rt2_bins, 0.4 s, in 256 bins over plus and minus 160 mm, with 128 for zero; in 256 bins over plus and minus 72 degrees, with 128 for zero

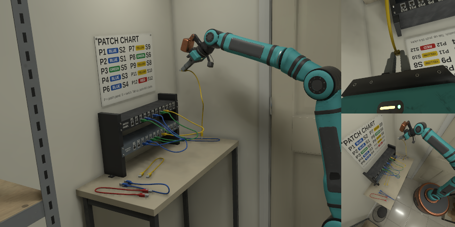R 853 -70 414, 77 8 -63, -11 99 0, 13. Camera -175 1374 599, 60 -76 -23, -79 -61 -6

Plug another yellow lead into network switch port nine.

0 128 128 128 128 128 128 255
